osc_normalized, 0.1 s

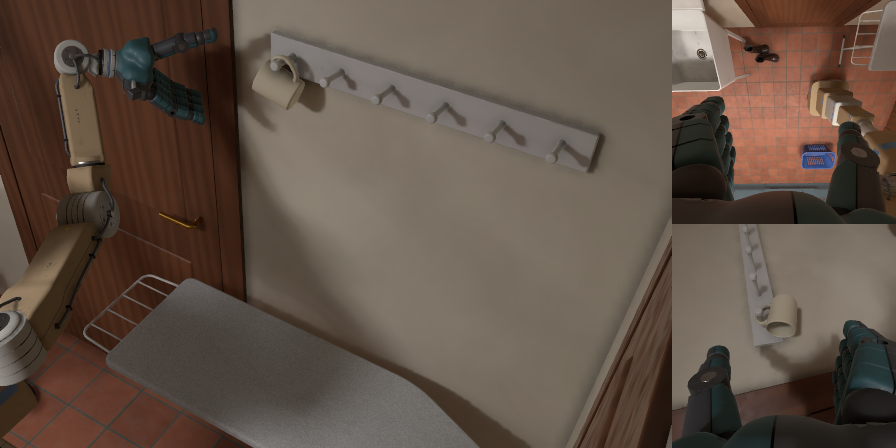R 725 -142 1654, 69 -69 -22, -8 23 -97, 156, tips 0 -96 180, 43 93 184, 14 93 184, -14 93 184, -43 93 184. L 377 614 1576, 0 0 -100, 0 -100 0, 156, tips 0 97 180, 43 -93 183, 14 -93 183, -14 -93 183, -43 -93 183. Camera -400 -1083 2481, 67 35 -66, 49 -87 5

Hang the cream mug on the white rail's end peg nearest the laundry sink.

[0.001, 0.004, 0.002, 0.000, 0.000, 0.000, -1.00, 0.000, 0.000, 0.000, 0.000, 0.000, 0.000, 0.000, 0.000, 0.000, 0.000, 0.000, 0.000, 0.000, 0.000, 0.000, -0.003, 0.004, -0.001, 0.000, 0.000, 0.000, -1.00, 0.000, 0.000, 0.000, 0.000, 0.000, 0.000, 0.000, 0.000, 0.000, 0.000, 0.000, 0.000, 0.000, 0.000, 0.000]
